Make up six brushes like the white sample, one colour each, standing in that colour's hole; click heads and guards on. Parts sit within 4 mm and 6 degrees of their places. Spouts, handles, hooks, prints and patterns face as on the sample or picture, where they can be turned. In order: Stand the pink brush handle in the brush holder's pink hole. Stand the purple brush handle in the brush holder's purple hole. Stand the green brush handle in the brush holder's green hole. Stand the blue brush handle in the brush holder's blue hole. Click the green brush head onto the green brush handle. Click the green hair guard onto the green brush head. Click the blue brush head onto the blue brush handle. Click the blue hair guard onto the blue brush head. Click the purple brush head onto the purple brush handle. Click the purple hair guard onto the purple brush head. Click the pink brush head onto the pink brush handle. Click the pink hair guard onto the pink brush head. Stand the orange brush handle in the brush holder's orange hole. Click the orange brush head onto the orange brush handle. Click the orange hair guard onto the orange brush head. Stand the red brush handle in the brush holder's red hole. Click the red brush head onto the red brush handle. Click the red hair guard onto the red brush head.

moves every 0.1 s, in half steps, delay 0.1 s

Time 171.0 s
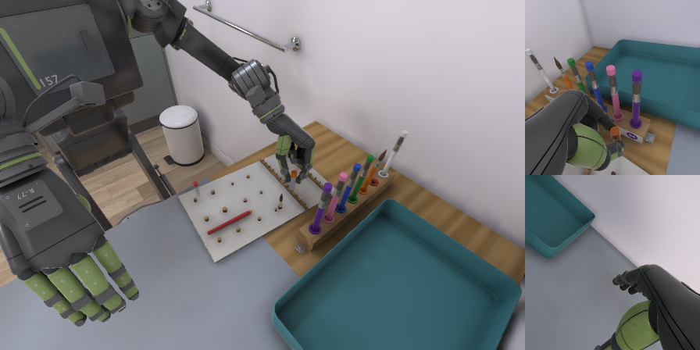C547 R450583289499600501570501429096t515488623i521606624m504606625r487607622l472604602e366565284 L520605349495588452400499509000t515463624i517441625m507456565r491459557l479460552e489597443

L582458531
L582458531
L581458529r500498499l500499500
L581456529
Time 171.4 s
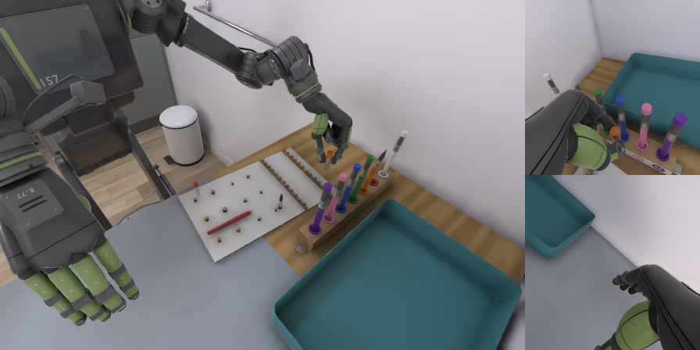C547 R450583289499600501570501429096t515488623i521606624m504606625r487607622l472604602e366565284 L539596356495588452400499509001t515463624i517441625m507455563r490459556l478459551e494590446

L582456531
L578460531
L577462529
L565470524
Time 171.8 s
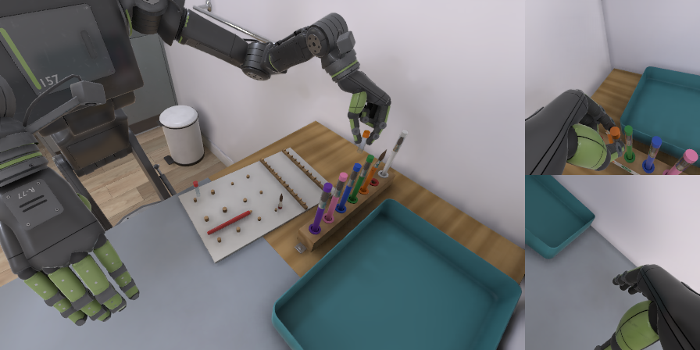C547 R450583289499600501570501429096t515488623i521606624m504606625r487607622l472604602e366565284 L558588362495588452400499509001t515463624i517441625m507455563r490457556l478458551e499582445

L549482518
L525500510
L506508504
L497506499t502490497
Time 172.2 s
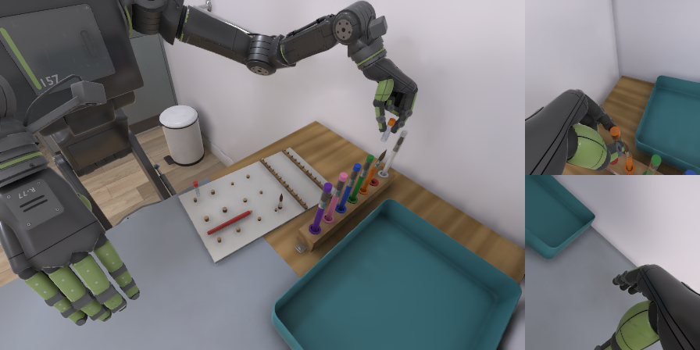C547 R450583289499600501570501429096t515488623i521606624m504606625r487607622l472604602e366565284 L569585366495588452400499509001t515463624i517441625m507455563r490457556l478458551e501578442

L496500500
hold
hold
hold
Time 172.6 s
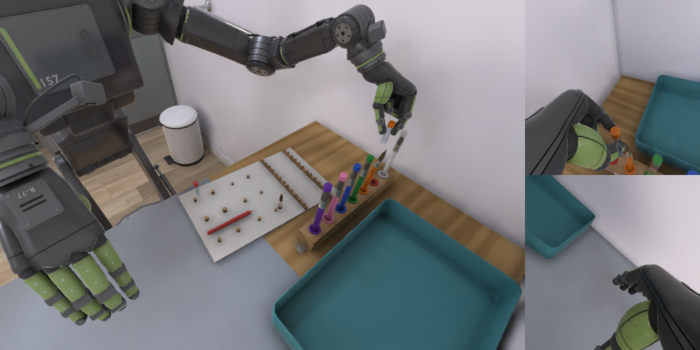C547 R450583289499600501570501429096t515488623i521606624m504606625r487607622l472604602e366565284 L569586366495588452400499509001t516463624i517441625m507455563r490457556l478458551e501578443

hold
hold
L495496498
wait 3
L496502491502500499500t503484494i502515494m500500501r500500501
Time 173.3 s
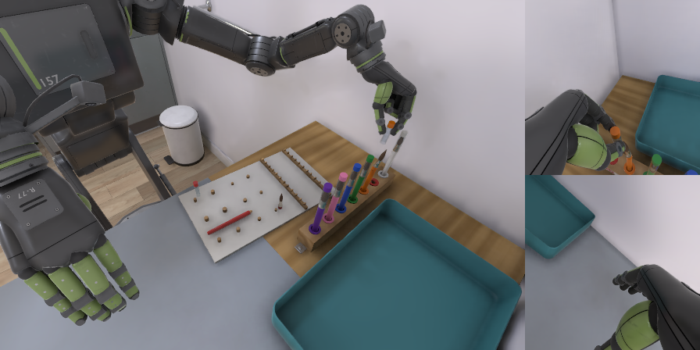C547 R450583289499600501570501429096t515488623i521606624m504606625r487607622l472604602e366565284 L569586366495588452400499509001t516463624i517441625m507455563r490457556l478458551e501578442

L494506483t503477490i503522490
L494508479
L495506480t503477490i501523490m500500499r500500499
L495508489t506478491i495523489
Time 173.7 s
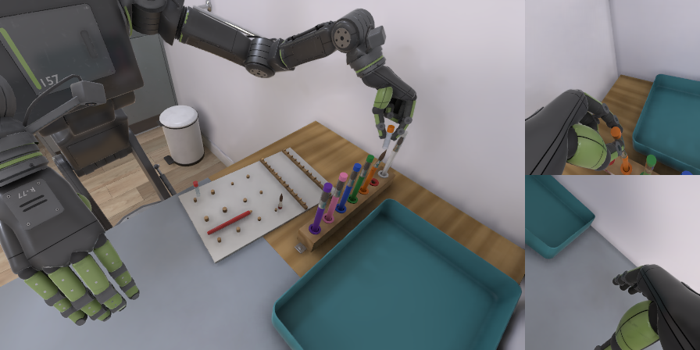C547 R450583289499600501570501429096t515488623i521606624m504606625r487607622l472604602e366565284 L569587364495588453400499509000t516462624i523442625m507455564r490457556l478458551e501579440

L496510497t507485494i495516493
L496518502t508491497i499512495l500500499
L497526504t507493498i499509497e496506506
L497532504i500509497e495508509
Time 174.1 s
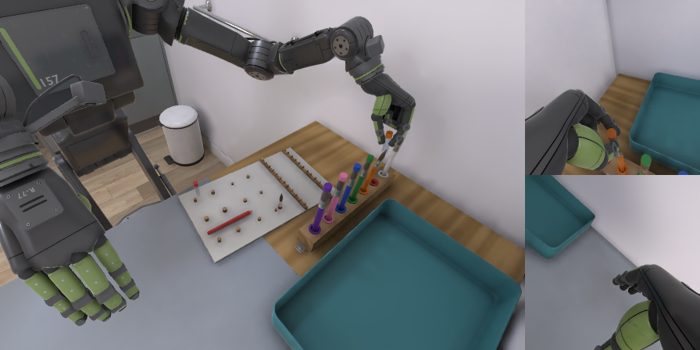C547 R450583289499600501570501429096t515488623i521606624m504606625r487607622l472604602e366565284 L568591362495588453400499509000t509461623i518442625m507455563r490457556l478458551e500581440

L496532506t505490497
L496532504t502490497
L496524502
L497518499t500489496
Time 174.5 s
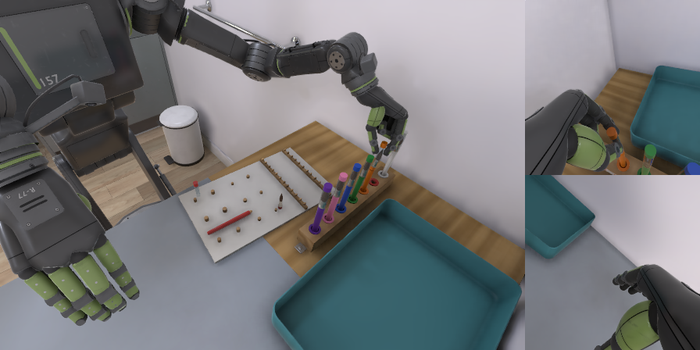C547 R450583289499600501570501429096t515488623i521606624m504606625r487607622l472604602e366565284 L568598363495588453400499509000t512463624i516441625m507455563r490457555l478458550e498583442

L497512499
L496514500t499488496i501512496
L496516502503500501500t499487495i502515494
L498520501t500485494i503518493
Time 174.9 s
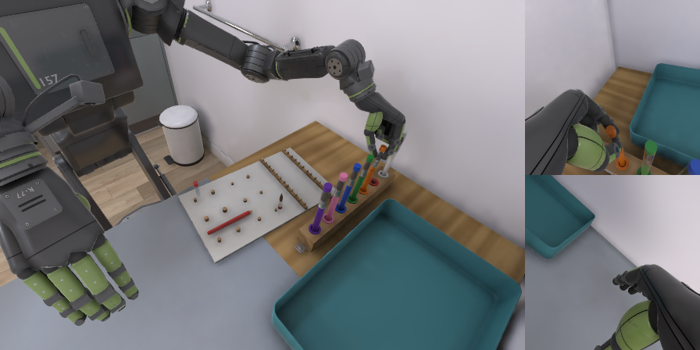C547 R450583289499600501570501429096t515488623i521606624m504606625r487607622l472604602e366565284 L568601362496588453400500509000t511462623i516440625m507455563r490457555l478458550e498584443

L498522501t501482494i504520492
L498522501t501480492i503521491
Lt502478491i501521490
Lt505483493i498518491
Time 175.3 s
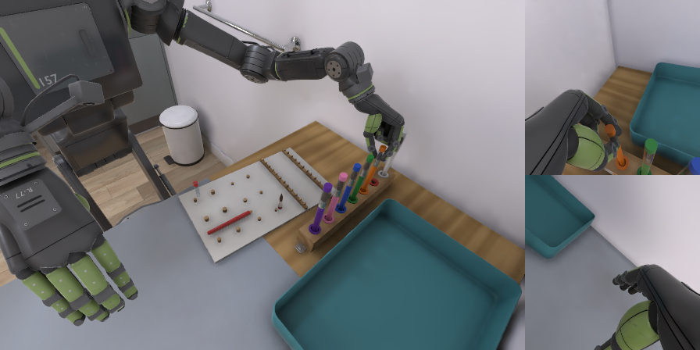C547 R450583289499600501570501429096t515488623i521606624m504606625r487607622l472604602e366565284 L568602362496588453400500509000t507458621i521444625m507455563r490457555l478458550e498585442

Lt512484494i499519491
Ll500500501
L500514504t512490497i502512495m500500502r500501502
L501510506t510503502i500498500m499501507r500501504l501501503
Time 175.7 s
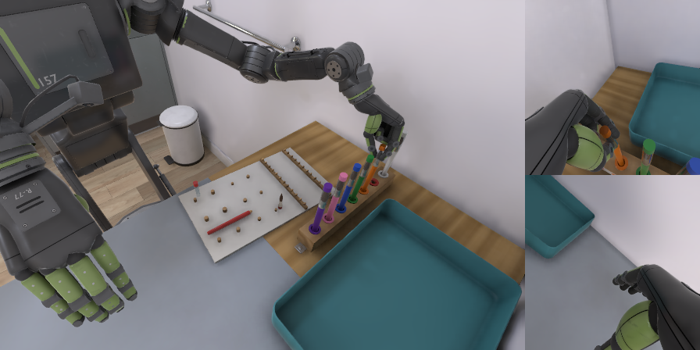C547 R449583288499600501570501429096t515488623i521606624m504606625r487607622l472604602e366565284 L568602362496588453400500509000t503458621i516445623m507455562r490457555l478458550e498585442

L501506506t508513503i499489502m499501510r500502508l501502507
L500502504t508513503i498488502r500501505l501502504
L499498503t509513502i498488501m500500505
Lt505506501i499496500r500500502l500500502
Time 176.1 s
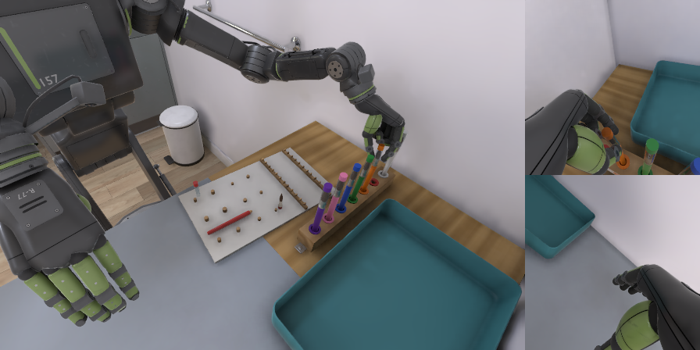C547 R450583289499600501570501429096t515488623i521606624m504606625r487607622l472604602e366565284 L569602363495589454400499509007t511469624i516436625m506456572r490459562l478460556e498584442

L496492502t502501500l500500502
L496494502i500501500m500500501
Li500501500r500500502l500500502
hold
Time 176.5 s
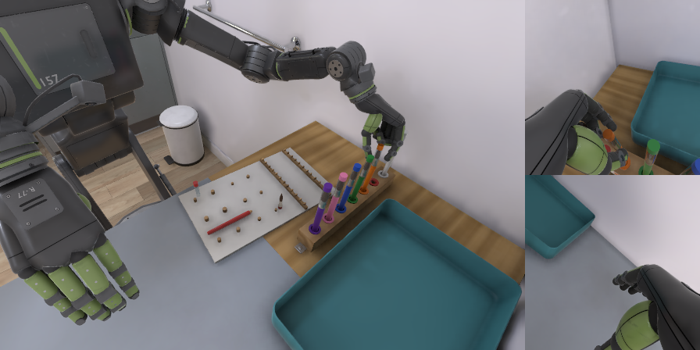C547 R450583289499600501570501429096t515488623i521606624m504606625r487607622l472604602e366565284 L569602363495589454400499509015t515474624i515432625m506457574r490459564l478460558e498584442

hold
L496494504491498500500t500496500i500504500
L495492509482498500500r500501500
L497492513480500501500t500496500i500505500
L497494513481500503500t500496500i501505500
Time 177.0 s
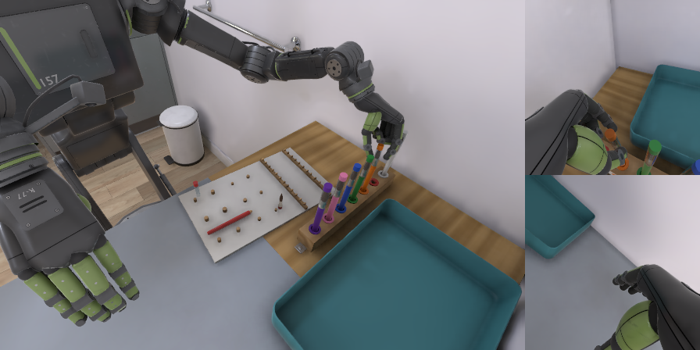C547 R450583289499600501570501429096t515488623i521606624m504606625r487607622l472604602e366565284 L568601364495585448400500508010t515471624i515435625m506457574r490459566l478460560e497586445

L496496506487500502500i501505500
Lt500496500i501505500
L497496495t500496500i500505500
L497496490t500496500i500505500
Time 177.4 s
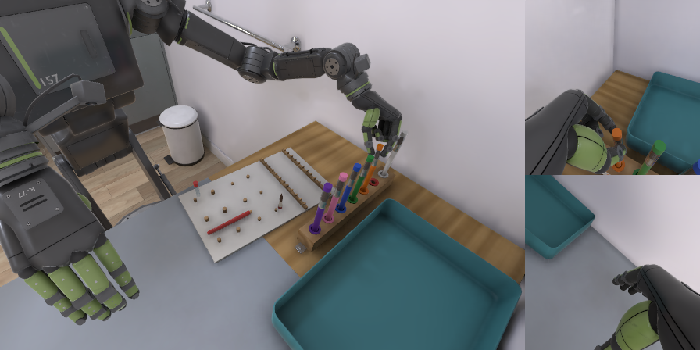C547 R450583289499600501570501429096t515488623i521606624m504606625r487607622l472604602e366565284 L568601365494580440400499508004t515467624i516441626m506456574r490460566l478460560e495587448

L496498488t500497499i500504499m500500499
L497498490t500493497i501507497m500500497r500499498l501500498
L496498491t501489496i502511495r500500497
L496498491i502510496m500500497l501500497
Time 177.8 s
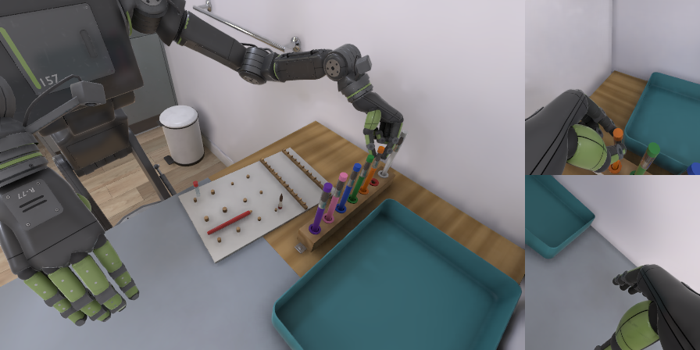C547 R450583289499600501570501429096t515488623i521606624m504606625r487607622l472604602e366565284 L568601363494580440400499508002t515467625i516442626m506456574r490460566l478460560e496587446

L496498493t501488497m500500497r500500497
Lm500500497r500500497l501500498
L496496502m500500497r500500497l500500498
L498496505
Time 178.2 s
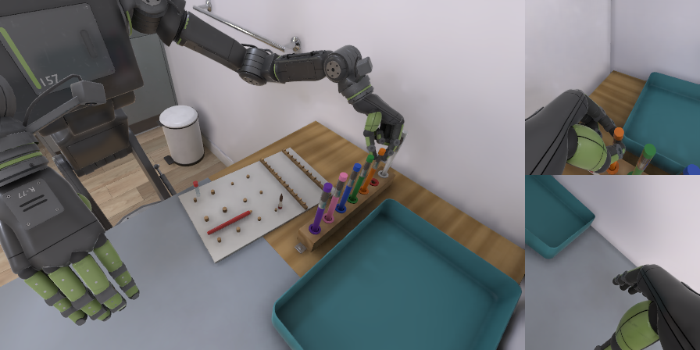C547 R450583289499600501570501429096t515488623i521606624m504606625r487607622l472604602e366565284 L568601361494580440400499508001t515466624i516443625m506456570r490460562l479460556e496587445

L499498507i501511497m500500497r500500497l500500498
L498498505
Li502511496m500500497l500499498
L496498502m500500497r499499498l500499498
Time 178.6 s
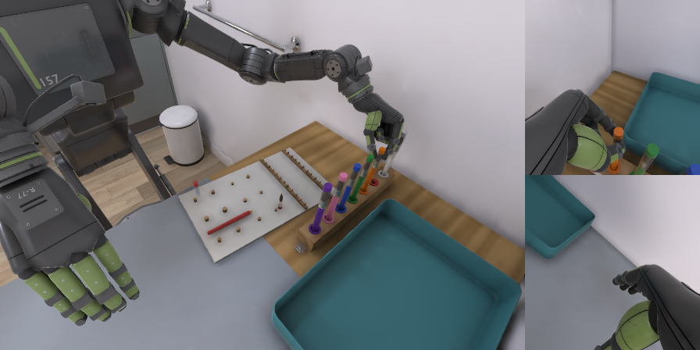C547 R450583289499600501570501429096t515488623i521606624m504606625r487607622l472604602e366565284 L569601362494580440400499508001t515465624i516443626m506456566r491460558l479460554e496587446

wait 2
Lm500499499r500498499l500499499
Lt501492497i501508497r500499500
Lt500497499i500503499m500500501
Lt500501500i500499500m500501501r500501500l500501501
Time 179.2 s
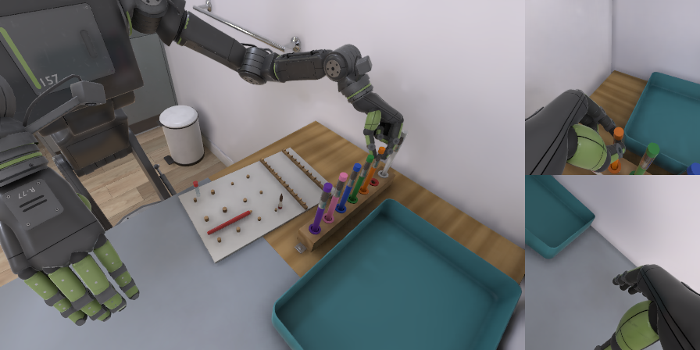C547 R450583289499600501570501429096t515488623i521606624m504606625r487607622l472604602e366565284 L568601363494580441400499508001t515465624i517443625m506455563r490458556l478459551e496587446

Lt500503500i500497500r500501500
Lt500505500i500495500
Lt500507500i499492500m500501504r500501504l501501503
Lt500505500i499494500m500500504r500501504
Lt500502500m500500504r500500507
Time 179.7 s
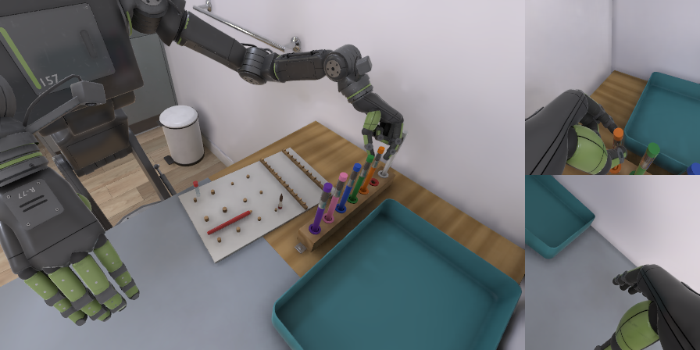C547 R450583289499600501570501429096t515488623i521606624m504606625r487607622l472604602e366565284 L569601363494580441400499508011t515472624i516435625m507457566r490460559l478460553e496587446

Ll500500502
Lm500500502
L496492502m500500502r500500502l500500502
L496484502m500500502r500500502
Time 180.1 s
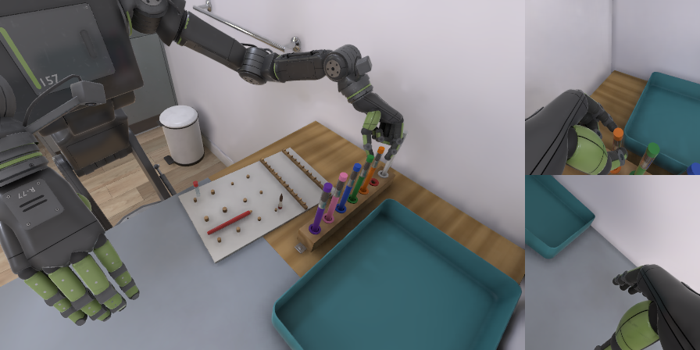C547 R450583289499600501570501429096t515488623i521606624m504606625r487607622l472604602e366565284 L568601363494580441400499508013t515473624i516433625m507457569r490460564l478460556e496587446

L497472504m500500502l500500502
L495452507m500500502
L487436511502504499500m500500502l500500502
L459454502504516498500m500500502
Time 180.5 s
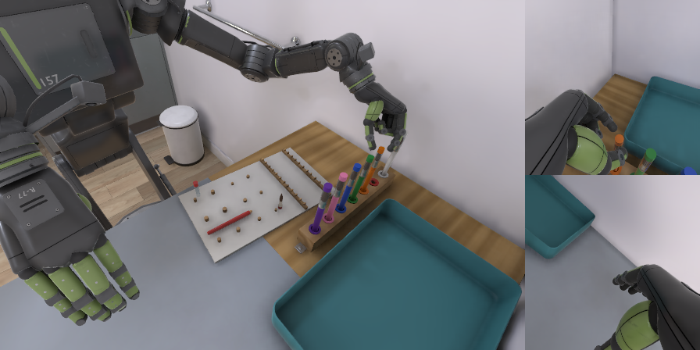C547 R450583289499600501570501429096t515488623i521606624m504606625r487607622l472604602e366565284 L568593364494580441400499509013t515473624i516433625m507457572r490460566l478460558e497585446

L428480491503528496500m500500502
L412506483505532497500l501501501
L410520480505532497500
L408530476504532498500
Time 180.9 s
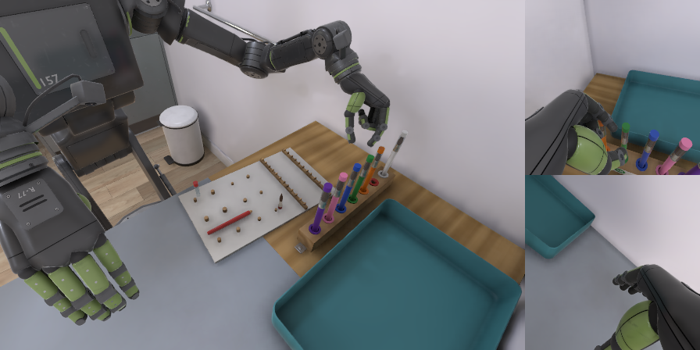C547 R450583289499600501570501429096t515488623i521606624m504606625r487607622l472604602e366565284 L552591362485583446404501528013t515473624i516433625m507457574r490460566l479461560e496585451

L407536475504528498500e485516519
L407538475504528498500t500495499i500505499r500500499l500500499
L409538474504528498500t499500500i499500500r499500500
L407540475504526498500t500496499i500503499r500500499
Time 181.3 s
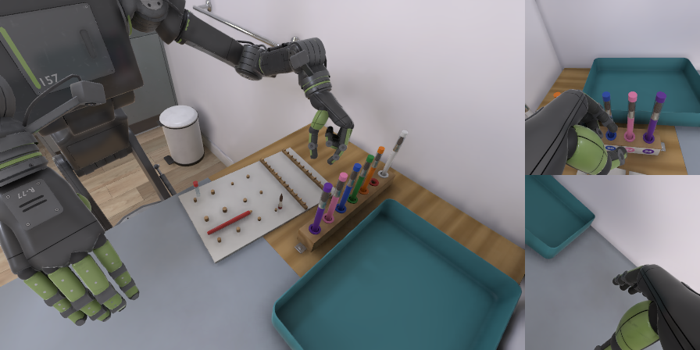C547 R450583289499600501570501429096t515488623i521606624m504606625r487607622l472604602e366564284 L532599357475584452412501548009t515471624i516436625m507457574r490460566l479461559e492589455

L406540473504526498500t500502500i500498500r500500501
L406540473504528498500t501497500i501503500r500499500
L409540474504528498500t501494499i501507499m500500497r500499498l500499498
L410540475504528498500t501490498i501510498r500500497l501500497
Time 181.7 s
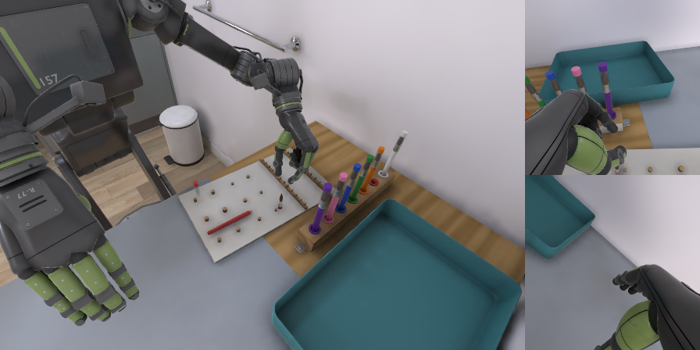C547 R450583289499600501570501429096t515488623i521606624m504606625r487607622l472604602e366565284 L514608352468586460422501563009t515471624i516435625m507457574r490460566l479461559e489594456

L412544475504528498500t500503501i499497501m499500501r500500501l500500501
L415546477504526498500r500500502l500500502
L422548478504524498500m500500502r500500502l500500502
L446552485504518498500m500500501
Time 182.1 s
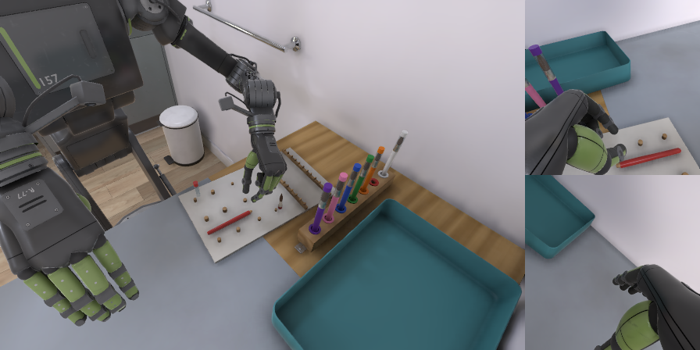C547 R450583289499600501570501429096t515488623i521606624m504606625r487607622l472604602e366565284 L493619346462587470439500579008t515470624i515437625m506457574r490460566l478461559e485599453

L470552493502512499500
L487538497
L496522500
L498510501
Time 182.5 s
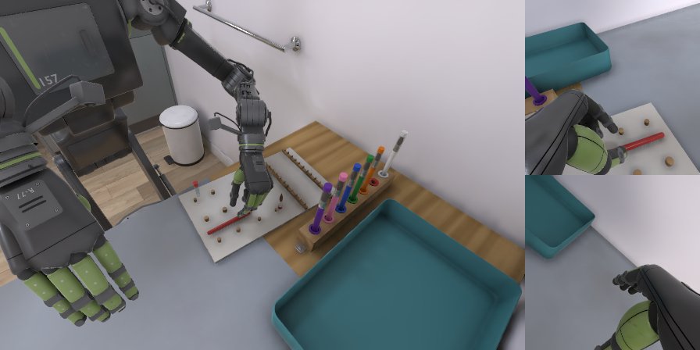C547 R450583289499600501570501429096t515488623i521606624m504606625r487607622l472604602e366565284 L487629344460588474445499584010t515471625i515436626m506457574r490460566l479461559e482603451

hold
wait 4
L501496502
hold
hold
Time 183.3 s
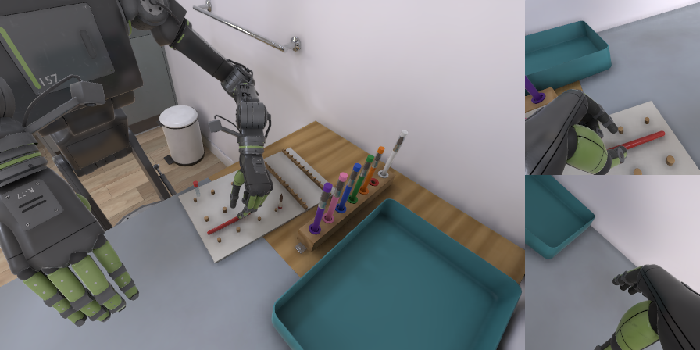C547 R450583289499600501570501429096t515488623i521606624m504606625r487607622l472604602e366565284 L487630344460588474445499584010t515471625i515436626m506457574r490460566l479461559e482603452

hold
L499510503
L500524504
L499532503
